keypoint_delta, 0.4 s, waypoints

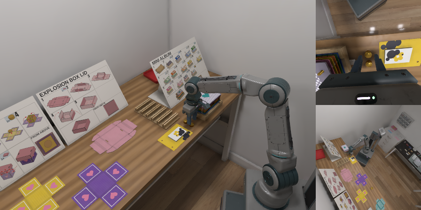R 139 882 937, 0 100 0, -67 0 -74, 36. Base. Camera 924, -3 63 77, 100 5 0

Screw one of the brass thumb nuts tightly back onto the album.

R501528500 B500500500
